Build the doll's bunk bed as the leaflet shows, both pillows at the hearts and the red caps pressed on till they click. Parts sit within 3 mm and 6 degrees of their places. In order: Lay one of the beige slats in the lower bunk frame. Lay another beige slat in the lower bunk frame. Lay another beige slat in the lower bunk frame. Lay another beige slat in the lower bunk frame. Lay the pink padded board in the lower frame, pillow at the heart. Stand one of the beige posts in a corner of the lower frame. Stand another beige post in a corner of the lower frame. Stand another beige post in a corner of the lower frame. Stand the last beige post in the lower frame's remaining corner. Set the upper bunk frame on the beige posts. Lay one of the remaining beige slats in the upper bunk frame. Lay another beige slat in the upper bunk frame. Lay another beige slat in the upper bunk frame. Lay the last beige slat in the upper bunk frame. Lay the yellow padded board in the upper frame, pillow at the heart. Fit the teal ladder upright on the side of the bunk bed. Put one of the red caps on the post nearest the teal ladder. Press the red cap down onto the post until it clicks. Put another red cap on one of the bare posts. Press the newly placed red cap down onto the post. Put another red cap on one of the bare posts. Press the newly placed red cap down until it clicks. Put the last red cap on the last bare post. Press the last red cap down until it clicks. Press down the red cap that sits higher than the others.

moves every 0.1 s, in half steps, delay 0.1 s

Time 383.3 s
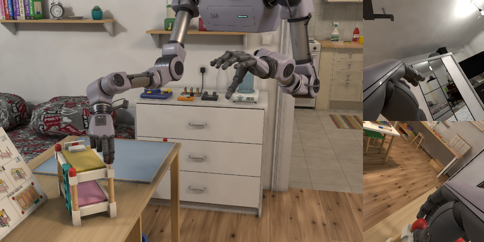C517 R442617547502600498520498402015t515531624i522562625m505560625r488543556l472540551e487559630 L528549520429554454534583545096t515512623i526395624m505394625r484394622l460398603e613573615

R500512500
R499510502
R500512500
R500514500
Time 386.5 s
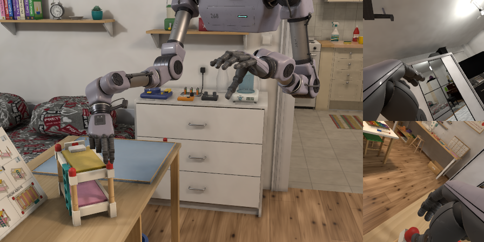C517 R442615544503600497519496402031t515524624i522569625m505570626r489540566l473537559e486558629 L528549520429554454534583545096t515512623i526395624m505394625r484394622l460398603e613573615

R504508486
R502510497
R504514505
R506518509
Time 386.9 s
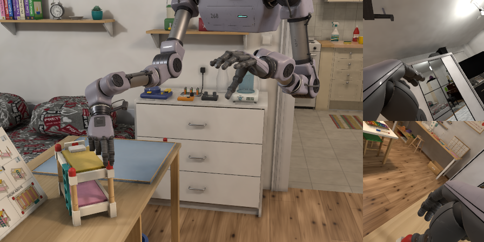C517 R443616541503600497519496402030t515525624i522569625m505570626r489540566l473537559e486556626 L528549520429554454534583545096t515512623i526395624m505394625r484394622l460398603e612573615

R509522511t500499501
R510526514t500498501
R508526513t500497501
R508524510t501495501
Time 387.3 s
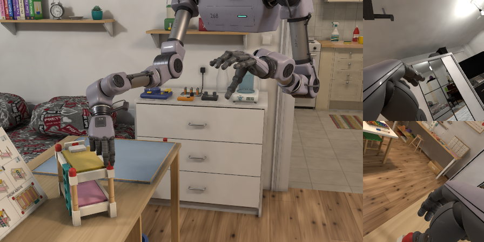C517 R443616542502600497519496402027t515528623i522569625m505570626r489540566l473537559e487557627 L528549520429554454534583545096t515512623i526395624m505394625r484394622l460398603e613573615

R504516505t501494502
R503508499t501493502
R501498498
R501492498t500495501
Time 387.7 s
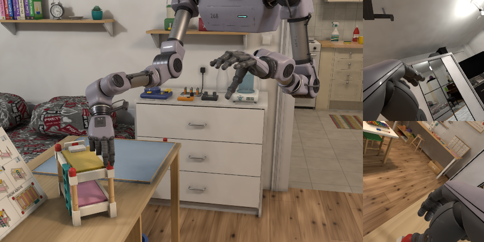C517 R443616541503600497519497402031t515524624i522569625m505570626r489540566l473537559e486556626 L528549520429554454534583545096t515512623i526395624m505394625r484394622l460398603e613573615

R498490499t500497501
Rt500501500
R498498499500502500500t500503499
hold
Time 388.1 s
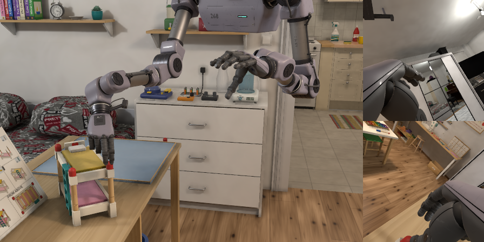C517 R443615541503600497519496402033t515522625i522569625m505570626r489540566l473537559e486556626 L528549520429554454534583545096t515512623i526395624m505394625r484394622l460398603e612573615

hold
R502486511500498500500
R503472524500496500500
R509478554502490501500
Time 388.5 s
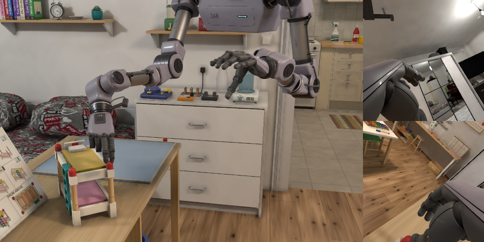C517 R443613542503600497520496402032t515523624i522569625m505570626r489540566l473537559e486557627 L528549520429554454534583545096t515512623i526395624m505394625r484394622l460398603e613573615

R516492585502482501500
R522502608500476500500
R523502616500474500500
R521502613500474500500
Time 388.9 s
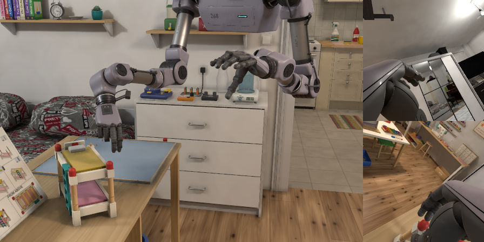C517 R447611563502600497534497406032t515523624i522569625m505570626r489540566l473537559e492567642 L528549520429554454534582545096t515512623i526395624m505394625r484394622l460398603e613573615

R522502615501474498500
R523502616501474498500
R523502616503474499500
R523502614503474499500
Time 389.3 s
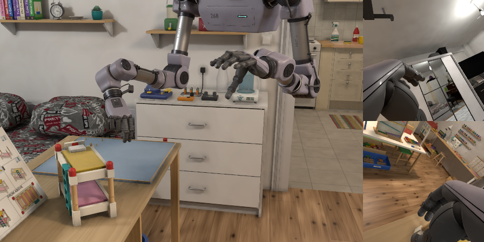C517 R451611587501600498550497414032t515523624i522569625m505570626r489540566l473537559e493573662 L528549520429554454534583545096t515512623i526395624m505394625r484394622l460398603e613573615

R521502613501474498500
R522504615501474498500
R523508616501474498500
R523512614501474498500
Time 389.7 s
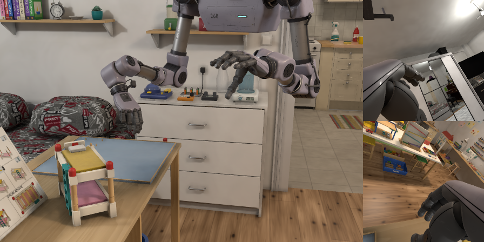C517 R455611607501600498563498422032t515523624i522569625m505570626r489540566l473537559e491574679 L528549520429554455534583545096t515512623i526395624m505394625r484394622l460398603e613573615

R521516613500474500500
R521518610500474500500
R521520610501476498500
R521524610501476498500
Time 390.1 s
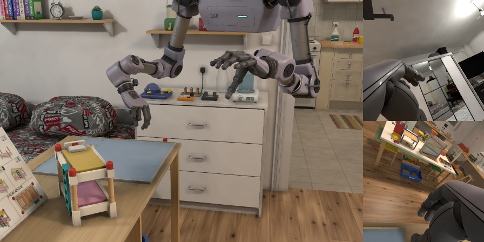C517 R459614630501600499576498435032t515523624i522569625m505570626r489540566l473537559e486568705 L528549520429554454534583545096t515512623i526395624m505394625r484394622l460398603e613573615

R521528605500476500500
R521532603500478500500
R520534600500478500500
R519538602500478500500
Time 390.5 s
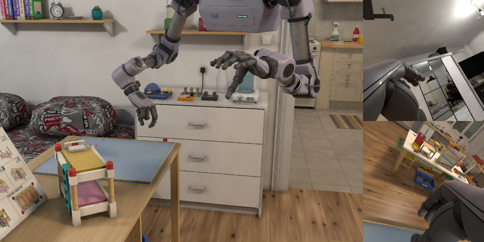C517 R464621654501600499587499450032t515523624i522569625m505570626r489540566l473537559e480551730 L528549520429554454534583545096t515512623i526395624m505394625r484394622l460398603e613573615

R518540596500478500500
R518542599500478500500
R518542596502480501500
R519546594502480501500
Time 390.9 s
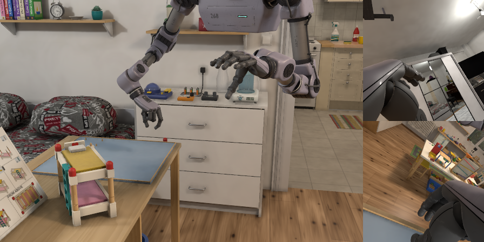C517 R467628672501600499593499462032t515523624i522569625m505570626r489540566l473537559e479543738 L528549520429554454534583545096t515512623i526395624m505394625r484394622l460398603e613573615

R519548594500478500500
R520546593500478500500
R517544593502480501500
R519544594502480501500
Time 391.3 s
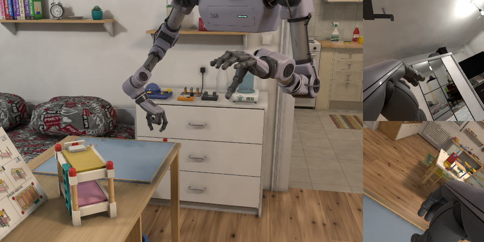C517 R471639694500600499598499479032t515523624i522569625m505570626r489540566l473537559e482538743 L528549520429554454534583545096t515512623i526395624m505394625r484394622l460398603e613573615

R519544594502480501500
R519546594502478501500
R518546592502478501500
R518544592500480500500
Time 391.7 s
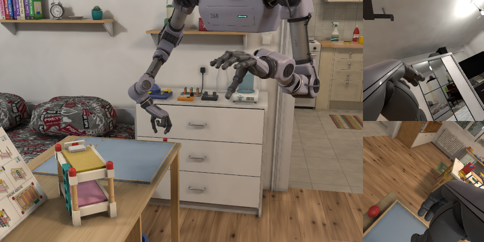C517 R474647711500600499600500492032t515523624i522569625m505570626r489540566l473537559e487538745 L528549520429554454534583545096t515512623i526395624m505394625r484394622l460398603e613573615

R518542589500482500500
R514532572502484501500
R511524553502488501500
R506514528502494501500
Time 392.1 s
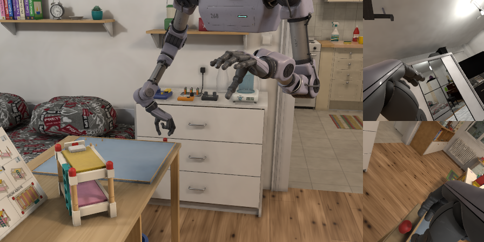C517 R477655728500600499600500504032t515523624i522569625m505570626r489540566l473537559e491540744 L528549520429554454534583545096t515512623i526395624m505394625r484394622l460398603e613573615

hold
hold
hold
R498516499500498500500
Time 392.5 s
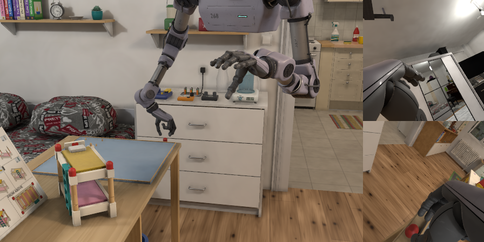C517 R477657730500600500600500506032t515523624i522569625m505570626r489540566l473537559e493541744 L528549520429554454534583545096t515512623i526395624m505394625r484394622l460398603e613573615

R498534499
R498538496
R499530497
R499516502
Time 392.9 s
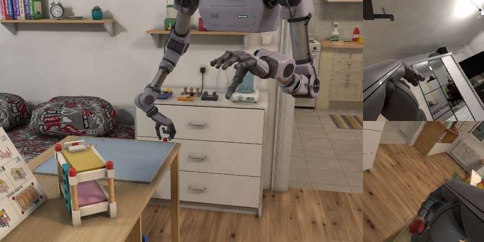C517 R477662730500600499600500507032t515523624i522569625m505570626r489540566l473537559e494547739 L528549520429554454534583545096t515512623i526395624m505394625r484394622l460398603e612573615

hold
hold
hold
Rt500503500i500497500m500496499
Rt500504500i500496500m500494499
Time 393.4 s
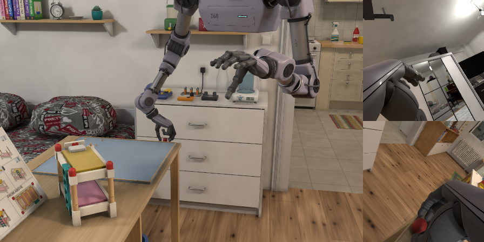C517 R477664730500600500600500507031t515524624i522569625m505570626r489540566l473537559e495548738 L528549520429554454534583545096t515512623i526395624m505394625r484394622l460398603e613573615

Rt500504500i500496500
Rt500504500i500496500m500496500
Rt500504500i500496500m500496500
Rt500504500i500496500m500496500
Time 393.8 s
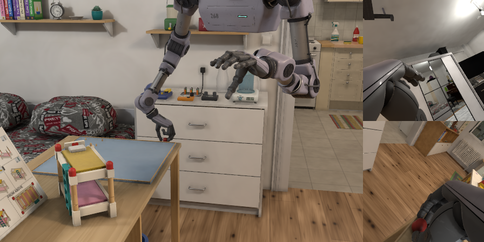C517 R477664730500600500600500507020t515529624i522564625m505563625r489540566l473537559e495548738 L528549520429554454534583545096t515512623i526395624m505394625r484394622l460398603e613573615

Rt500504500i500495500m500496500
Rt499500500i500499500m500501500
Rt500507498i500497499m500498499
Rt501513496i500495498m500495498r500500497l500500498
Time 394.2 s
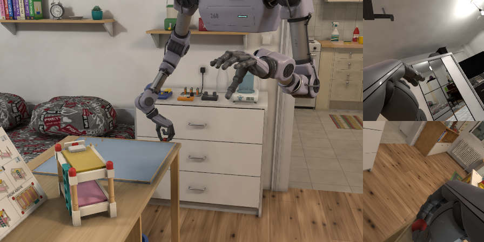C517 R477664730500600500600500507018t515529625i522562626m505562625r489540566l473537559e495548738 L528549520429554454534583545096t515512623i526395624m505394625r484394622l460398603e613573615

Rt502518494i499492497m500492497
Rt502516495r500500497l500500497
Rt502516495i499491497m500492497r500500497
Rl500500498
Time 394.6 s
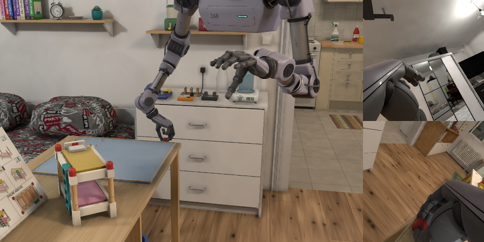C517 R477664730500600500600500507015t515532624i522562625m505561625r489540563l473537557e495548738 L528549520429554454534583545096t515512623i526395624m505394625r484394622l460398603e613573615

Rr500500497l500500498
Rr500501497l500500498
hold
R501492498r500501498l500501498
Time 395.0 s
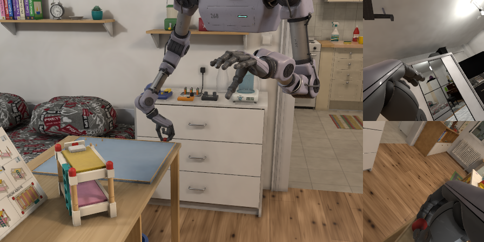C517 R477664730500600500600500507015t515531624i522562625m505561625r488541558l473537554e495548738 L528549520429554454534583545096t515512623i526395624m505394625r484394622l460398603e613573615

R501476498
R493464488500502500500r500501498l500501498
R482458469500504500500
R471462442500508500500
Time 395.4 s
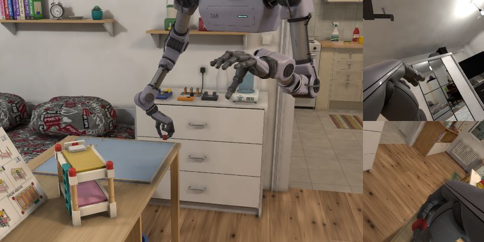C517 R476659728500600500600500506015t515531624i522562625m505561625r488542557l473538552e494545741 L528549520429554454534583545096t515512623i526395624m505394625r484394622l460398603e613573615

R462466424501512498500r500501499l500501499
R457472413501512498500
R454472410498512499500
R458472412498514499500
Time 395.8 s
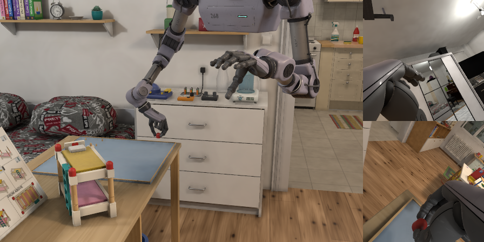C517 R467651710500600500600500497015t515531624i522562625m505561625r488543556l472539551e486544740 L528549520429554454534583545096t515512623i526395624m505394625r484394622l460398603e612573615

R457472413500514500500
R454472410500514500500
R454472410500512500500
R457472413500512500500
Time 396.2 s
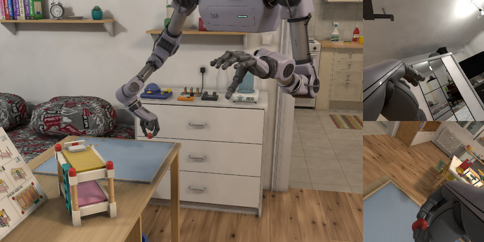C517 R459645692500600501599500487015t515531624i522562625m505561625r488543555l472539551e481548733 L528549520429554454534583545096t515512623i526395624m505394625r484394622l460398603e612573615

R456472411499512502500
R456472411497514501500
R457474413500514500500
R457474413500512500500
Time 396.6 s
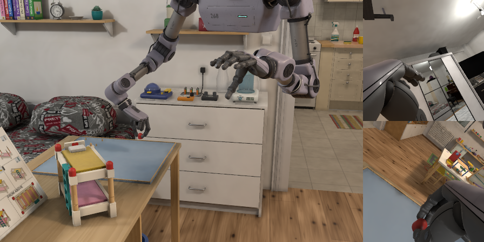C517 R451640675500600500598500479015t515531624i522562625m505561625r488543555l472539551e478553727 L528549520429554454534583545096t515512623i526395624m505394625r484394622l460398603e612573615

R456472411500512500500
R455472412500514500500
R455472412500514500500
R456472411500512500500
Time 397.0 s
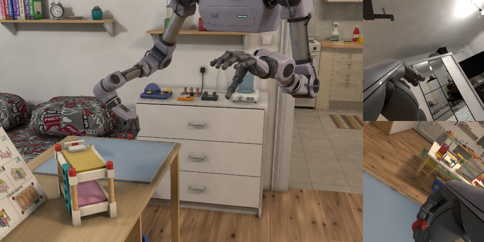C517 R441633655500600500595500469015t515531624i522562625m505561625r488543555l472539551e472561710 L528549520429554454534583545096t515512623i526395624m505394625r484394622l460398603e612573615

R458472412500512500500
R457472413499514502500
R455470412499514502500
R454470410500512500500
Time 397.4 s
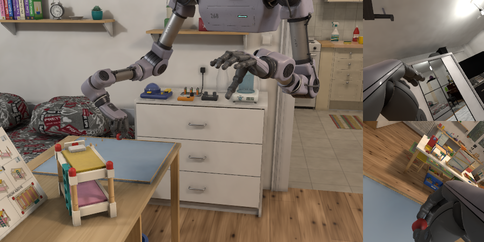C517 R433628639500600500592500461015t515531624i522562625m505561625r488543555l472539551e469564698 L528549520429554454534583545096t515512623i526395624m505394625r484394622l460398603e612573615

R456472411500512500500
R458472412500514500500
R457472413501514503500
R457472413501512503500
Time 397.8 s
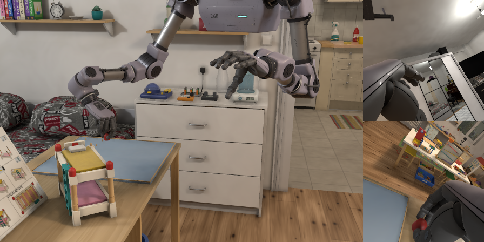C517 R423622618500600500588500452015t515531624i522562625m505561625r488543555l472539551e463563675 L528549520429554454534583545096t515512623i526395624m505394625r484394622l460398603e612573616

R457472413499512502500
R463474425500510500500
R469480441500508500500
R481488461499506502500
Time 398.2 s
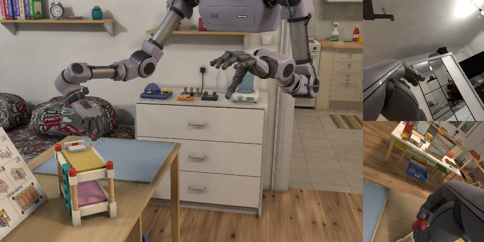C517 R416616602501600500584500446015t515531624i522562625m505561625r488543555l472539551e458558658 L528549520429554454534583545096t515512623i526395624m505394625r484394622l460398603e612573615

R492494483
hold
R500500500500500500500
Rt503515495i499491497l500501500
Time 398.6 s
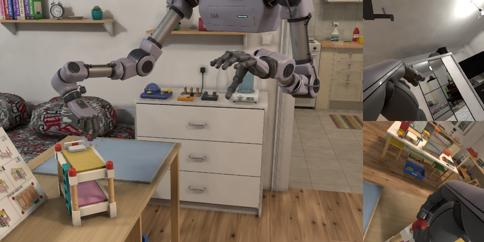C517 R415616600500600500583500445015t515531624i522562625m505561625r488543555l472539551e457557656 L528549520429554454534583545096t515512623i526395624m505394625r484394622l460398603e613573615

hold
hold
hold
R502510501498500499500
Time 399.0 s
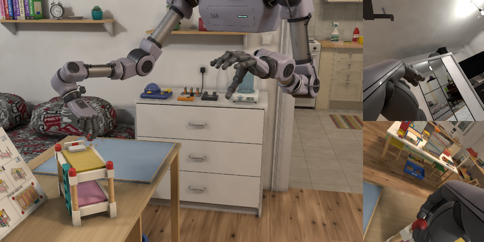C517 R415616600500600500583500445015t516531624i522562625m505560625r488543555l472540551e457557656 L528549520429554454534583545096t515512623i526395624m505394625r484394622l460398603e613573615

R501518503497500498500
R502518504
R499514502
R500516500
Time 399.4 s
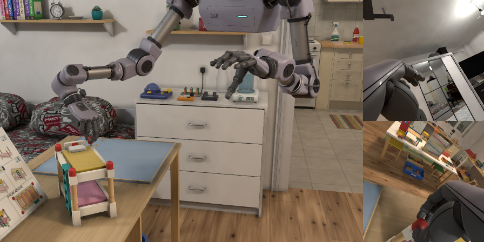C517 R415619601501600498583498445015t516531624i522562625m505560625r488543555l472540551e457557656 L528549520429554454534583545096t515512623i526395624m505394625r484394622l460398603e613573615

R500516500
Rt500515495
R500502500
hold
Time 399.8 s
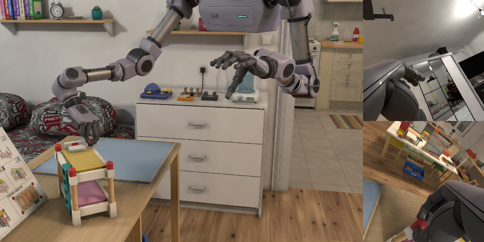C517 R415621600501600498583498445015t516531624i522562625m505560625r488543555l472540551e457556655 L528549520429554454534583545096t515512623i526395624m505394625r484394622l460398603e613573615

hold
Rt501508498i500495499m500496498
Rt501500500i500500501m500499500
Rt500499500i500501500m500501500
hold
Rt500499500i500501499m500501500
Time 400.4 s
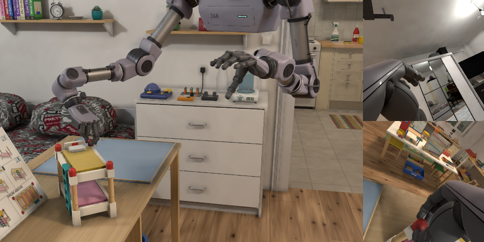C517 R415621601501600499583498445018t516529624i522563625m505562625r488543555l472540551e457556655 L528549520429554454534583545096t515512623i526395624m505394625r484394622l460398603e613573615

Ri500502500m500501500
Rt500495500i501505500m500506500r500500501
Rt500494500i501506500m500509500r500498505l500499504
Rt499496500m500507500r500497506l501498505
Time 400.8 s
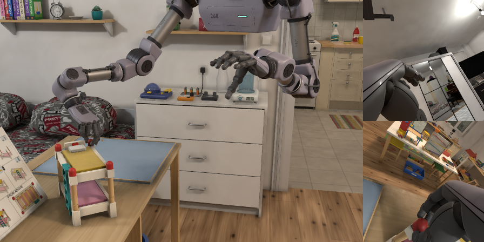C517 R415621601501600499583498445024t516527624i522566625m505565625r488543556l472540551e457556655 L528549520429554454534583545096t515512623i526395624m505394625r484394622l460398603e613573615

Rm500503500r500497507l501498506
Rr500499506l500499504
Rl500499503
Rl500500502
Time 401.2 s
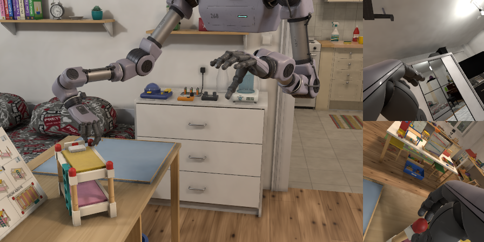C517 R415621601501600499583498445031t515524624i523570625m505570625r489540565l473538558e457556655 L528549520429554454534583545096t515512623i526395624m505394625r484394622l460398603e613573615

hold
Rl500500501
R500490500
R500470500
R508464496
R519476486
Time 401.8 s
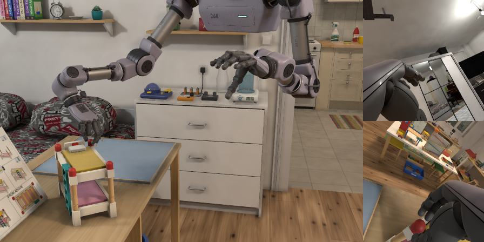C517 R415618600501600498583499445031t515524624i523570625m505570625r489540565l473538560e457557656 L528549520429554454534583545096t515512623i526395624m505394625r484394622l460398603e613573615

R528492480501500498500
R525500481
R517506489
R508510498
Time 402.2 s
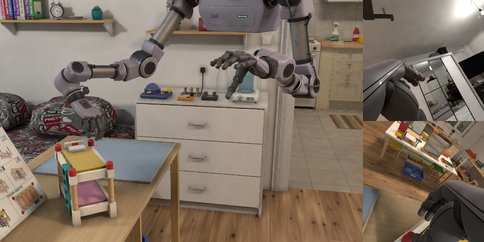C517 R420615597501600499583499445031t515524624i523570625m505570625r489540565l473538560e460559656 L528549520429554454534583545096t515512623i526395624m505394625r484394622l460398603e613573615

R505512503
R504516508
R506518509
R507518507t501498501
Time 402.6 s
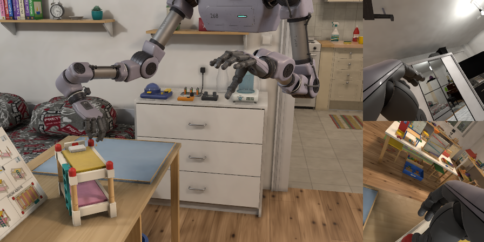C517 R420616597500600499583499445029t514526623i523570625m505570625r489540565l473538560e461560656 L528549520429554454534583545096t515512623i526395624m505394625r484394622l460398603e613573615

hold
Rt502497502
Rt502496502
R505512503
R503506499t502495501
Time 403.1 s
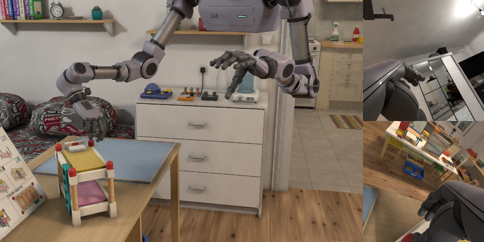C517 R420616597500600499583500445030t515525624i523570625m505570625r489540565l473538560e461560656 L528549520429554454534583545096t515512623i526395624m505394625r484394622l460398603e613573615

R501500498
R501494498t501497501
R498490499
Rt499501500
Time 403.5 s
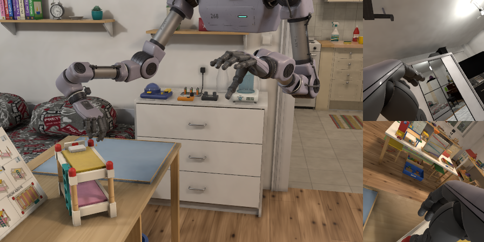C517 R420615597501600499583499445034t516521625i523570625m505570625r489540565l473538560e461559656 L528549520429554454534583545096t515512623i526395624m505394625r484394622l460398603e613573615

Rt499503499
hold
hold
R494486498500506500500
R487474494500514500500
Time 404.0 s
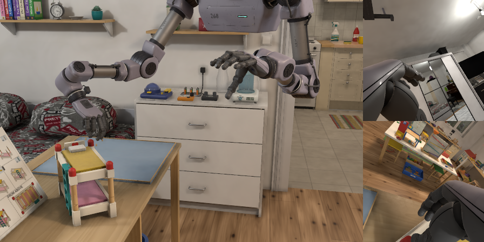C517 R420615597501600499583498444031t515524624i523570625m505570625r489540565l473538560e460559656 L528549520429554454534583545096t515512623i526395624m505394625r484394622l460398603e613573615

R476478489500522500500
R468492483500530500500
R463500483501534498500
R463500483500534500500
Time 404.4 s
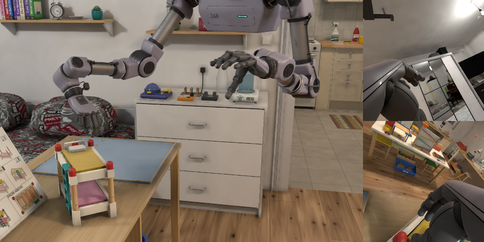C517 R416611594501600499574499433031t515524624i523570625m505570625r489540565l473538560e458558657 L528549520429554454534583545096t515512623i526395624m505394625r484394622l460398603e613573615

R463500483500534500500
R464500481502534501500
R464502481501534503500
R463500480499536502500
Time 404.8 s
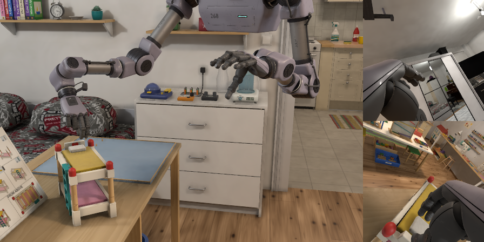C517 R407611590501600500553499415031t515524624i523570625m505570625r489540565l473538560e456556655 L528549520429554454534583545096t515512623i526395624m505394625r484394622l460398603e613573615

R463500483499536502500
R463500483500534500500
R464502481500534500500
R464500481501534503500
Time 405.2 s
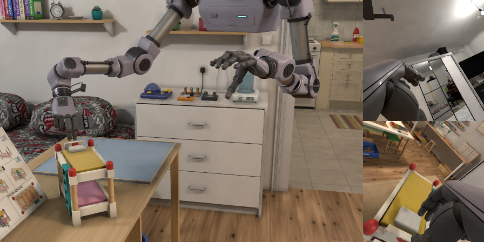C517 R401611587501600500533499406031t515524624i523570625m505570625r489540565l473538560e455555654 L528549520429554454534583545096t515512623i526395624m505394625r484394622l460398603e613573615

R464498481501534503500
R463500483500534500500
R463500483500534500500
R469502484501530503500
